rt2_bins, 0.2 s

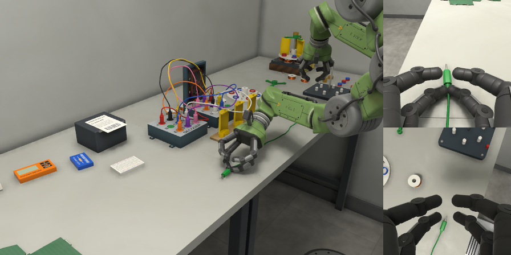R 348 -243 156, 18 -43 -88, -93 -38 0, 11, tips 18 -14 131, 18 14 130, -18 17 147, -18 -17 147. L 339 292 27, 0 88 -48, 100 0 0, 12, tips 18 14 131, 18 -14 130, -18 -6 143, -18 8 145. Base. Camera -140 1025 560, 58 -69 -43, -76 -65 0

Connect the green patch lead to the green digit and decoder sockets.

0 128 128 128 127 127 128 232 128 128 128 128 128 128 128 128 128 128 128 128 128 128 141 114 128 128 231 128 128 128 128 128 128 128 128 128 128 128 128 128 128 128
